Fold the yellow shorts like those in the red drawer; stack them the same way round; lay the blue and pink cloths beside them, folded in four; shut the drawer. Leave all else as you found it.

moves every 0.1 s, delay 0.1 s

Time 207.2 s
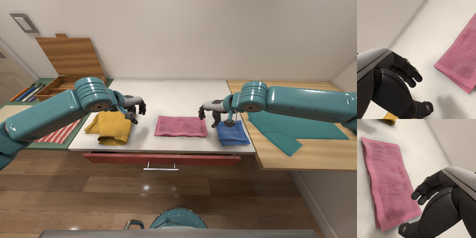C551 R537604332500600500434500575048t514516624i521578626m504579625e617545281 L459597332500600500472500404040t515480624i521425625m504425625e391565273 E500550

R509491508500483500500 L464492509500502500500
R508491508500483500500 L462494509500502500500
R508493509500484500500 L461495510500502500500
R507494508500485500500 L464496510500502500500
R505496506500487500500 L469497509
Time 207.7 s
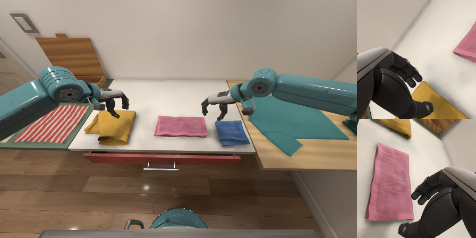C551 R542599337499600499415500553048t514515624i521578626m504579625e618542280 L440593337500600500469500405040t515480624i521425625m504425625e382558264 E500550

R503497505500490500500 L476499507500501501500e493491492
R502498504500493500500 L482499505
L490500503
hold
L500500500
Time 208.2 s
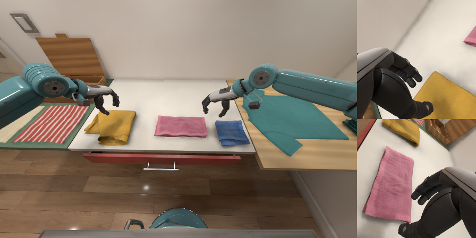C551 R543598339499600499409499541048t514515624i521578626m504579625e617543282 L430593340499600500467500405040t515480624i521425625m504425625e379555260 E500550

hold
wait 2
R489500501500499499500
R475501501500497499500e485497514
R460502502500495500500e475497521
R452502502500494500500
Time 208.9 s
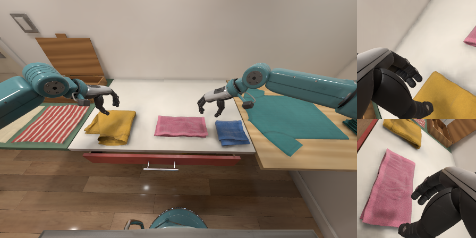C551 R536598339500600499408500538048t514515624i521578626m504579625e614542284 L430592340499600500467500405040t515480624i521425625m504425625e379555260 E500550

R449503502500494500500
R450505501501494499500
R454506502501493499500
R457507502500493500500e464503516
R460508502500494500500
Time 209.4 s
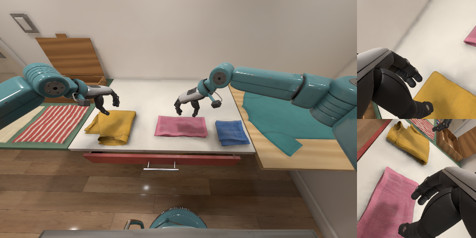C551 R511601340501600499404501527048t514515624i521578626m504579625e595544296 L430593340499600500467500405040t515480624i521425625m504425625e379555260 E500550

R462508501501494500500
R465509501501493500500
R468511501500493500500t501499500i500501500m500501500
R472513501500494500500
R474514501500494500500
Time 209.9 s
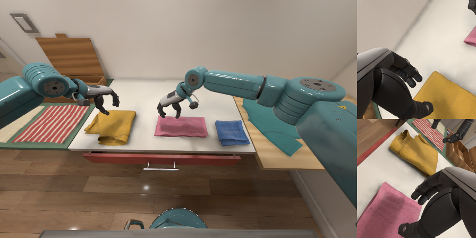C551 R492605340502600499401502515049t515515624i522579626m504579625e577548301 L430592340499600500467500405040t515480624i521425625m504425625e379555260 E500550

R477517501501494499500
R479520501501495499500
R484525501500496499500
R488527501500497499500
R492524500500497499500e482510496
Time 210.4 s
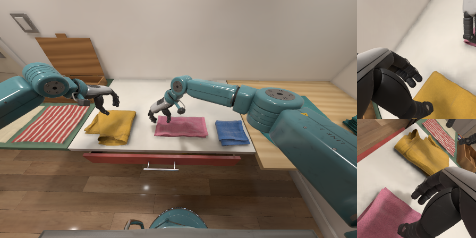C551 R482616341503600500400503506050t515515624i522579626m504579625e562554301 L430592340499600500467500405040t515480624i521425625m504425625e379555260 E500550

R494518500
R497510500
hold
hold
hold
hold
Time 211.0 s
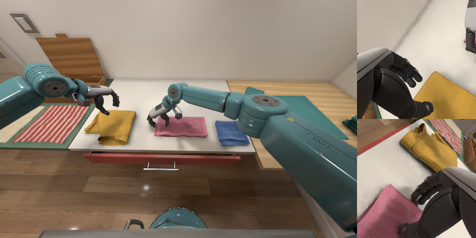C551 R480623341504600500400504504050t515515624i522579626m504579625e556558300 L430593340499600500467500405040t515480624i521425625m504425625e379555260 E500550

hold
R501502500
R501504500
R500506500
R500506500
R500506500
R500507500
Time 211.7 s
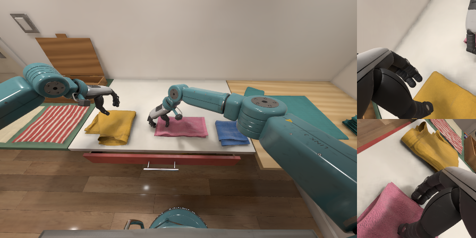C551 R480624341504600500400504504050t515515624i522579626m504579625e556559299 L430593340499600500467500405040t515480624i521425625m504425625e379555260 E500550

hold
hold
Rt500501500
hold
Ri499501500
hold
Rt499502500
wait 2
R502506500t500502500i500499500
R502505500t501511499i500493499m500497499
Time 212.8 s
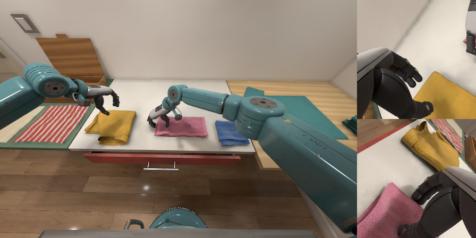C551 R480625341504600500400504504051t515513624i521579625m504579625e555560299 L430593340499600500467500405040t515480624i521425625m504425625e379555260 E500550

R503505500t502524496i500485497m500492498
Rt503537490i500477494m500487497
R501504500t504538487i500478494m500486497
Rt502524491m500489498
R501502500500500500500t501511497i499489498m500493500
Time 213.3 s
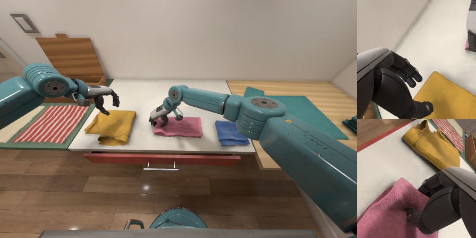C551 R481625341504600500400504504006t517542618i521560622m504565622e556560299 L430593340499600500467500405040t515480624i521425625m504425625e379555260 E500550

R502503499t500506499i499492499
R502504499t500503500i499493499m500497501
R503505500t500500501i500495500
Rt500499502
Rt499497502i500497500m500499501
R504506500t500503500i500493499m500497500
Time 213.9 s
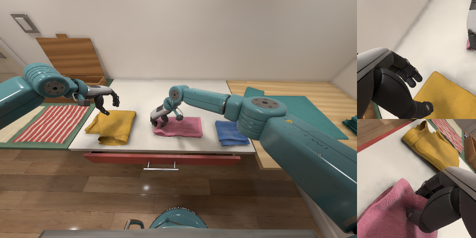C551 R481625341504600500400504505005t517541621i521560624m504562624e557560299 L430593340499600500467500405040t515480624i521425625m504425625e379555260 E500550

Ri500493498
R504506500500500498500t501511496i500488496m501494498
R504506499t501516494i499485494m501492497
R504505499t503525487i499478490m501489495
R505506500t503527486i499477489m500489495
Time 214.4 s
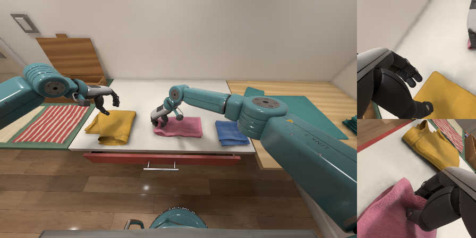C551 R481625341505600500400505505003t517542621i520559625m505559624e557560299 L430593340499600500467500405040t515480624i521425625m504425625e379555260 E500550

Rt504527485i501476489m500489495
R504505500
Rt504527485i502475489m501489495
R503505499m501489495
Rt503528485m501488495
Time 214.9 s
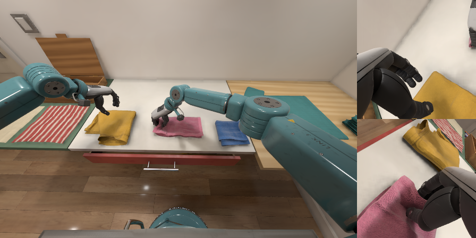C551 R482625341505600500400505505001t517542621i521559625m504558624e558560299 L430593340499600500467500405040t515480624i521425625m504425625e379555260 E500550

Ri498475488
hold
Rt502529484
Ri499474488
R500500501500500500500
R502499500500500501500
R505498500t503530484m500488495
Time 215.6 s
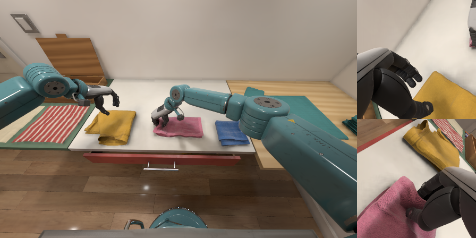C551 R482625341505600500400505504001t517542622i521558625m505557624e558559300 L430593340499600500467500405040t515480624i521425625m504425625e379555260 E500550

R507492500500499502500m500488494
R508485500500499504500i499474487
R511481500500500505500t503531483m501487494
R513479500500500505500i499473487
R515479499500500505500
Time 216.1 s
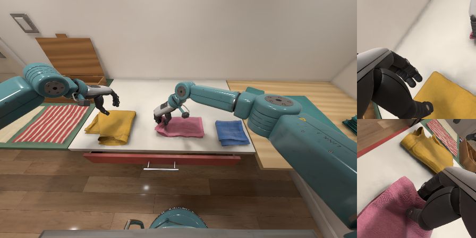C551 R486619341499600500400499504001t517542622i520558625m504557625e565558300 L430593340499600500467500405040t515480624i521425625m504425625e379555260 E500550

R517481499500499506500
R519483500500499506500
R521486500500500505500
R522489500500500505500e525498495
R522491499499500506500e524499494
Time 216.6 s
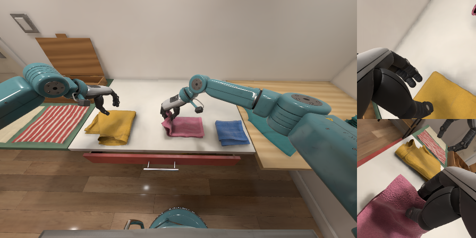C551 R494610341490599501401490503001t517542622i520558626m505557625e579557299 L430593340499600500467500405040t515480624i521425625m504425625e379555260 E500550

R522494499499500506500
R523498500500499505500t503531483
R523502500500499505500
R522504500500500505500
R521508499500500506500i499472486
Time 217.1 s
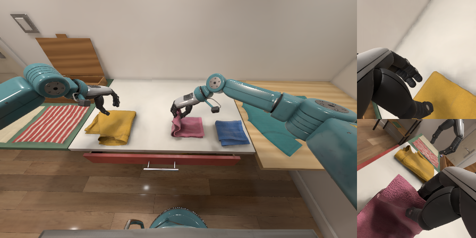C551 R506607341480598501402480503001t517542622i520559626m505557625e591559295 L430593340499600500467500405040t515480624i521425625m504425625e379555260 E500550

R520510499500500506500
R518514500500500505500
R517515500500500505500m500486493
R514517499500499505500
R511516500500499505500
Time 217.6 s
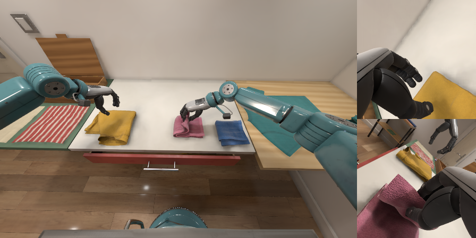C551 R515613341470596501405470503000t517543622i521559626m505557626e598566289 L430593340499600500467500405040t515480624i521425625m504425625e379555260 E500550

R508515500500500504500t503531483
R506513500500500503500
R505510500500500502500
R503509499500500502500
hold
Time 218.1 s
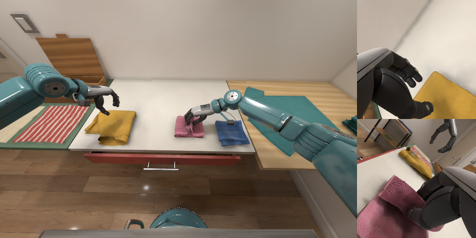C551 R519620341464593501407464502000t518543622i521559626m505557626e599572286 L430593340499600500467500405040t515480624i521425625m504425625e379555260 E500550

R500502500
hold
hold
hold
R503499500e503496501
R507499500
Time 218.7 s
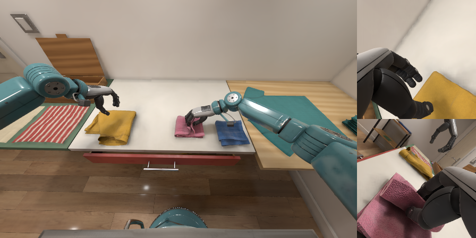C551 R520621341463593501407463502000t518543622i521559626m505557626e599573285 L430593340499600500467500405040t515480624i521425625m504425625e379555260 E500550

R509499500
R508499500
R505499500
hold
hold
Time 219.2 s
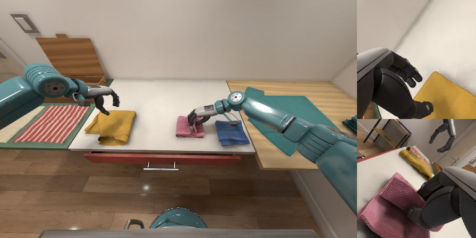C551 R523620341463593501407463502000t518543622i521559626m505558626e601571285 L430593340499600500467500405040t515480624i521425625m504425625e379555260 E500550

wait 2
R501500500500500499500i498472486
R502499500500501498500t501520490i499481491m499492495
R503498500500501497500t498498499i499498497m499504498
R503498500500501497500t497482502i499511499m499513499
R504499500500501496500t498478503i500512500m500514500
